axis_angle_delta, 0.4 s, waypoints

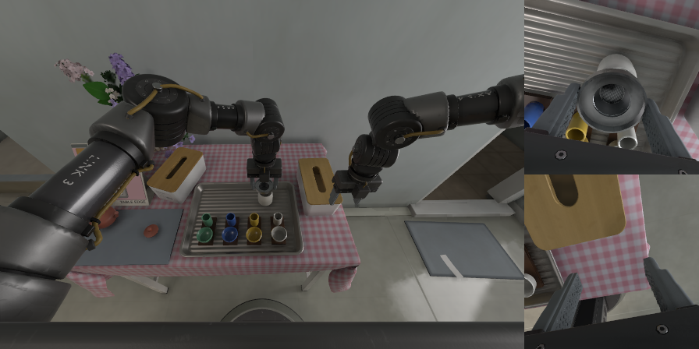R 451 -258 161, 0 0 -100, 4 -100 0, 68. L 544 -8 112, -1 0 -100, 0 -100 0, 67. Base. Head 0 50. Camera 127 -2 672, 64 0 -77, 0 -100 0

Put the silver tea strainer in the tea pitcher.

right position: 0.0 0.1 0.0
left position: 0.1 -0.5 0.0; rotation: -0.68 -0.73 0.11 0.3; gripper: 5.7
base: 0.0 0.0 0.0
head: 0.1 0.0
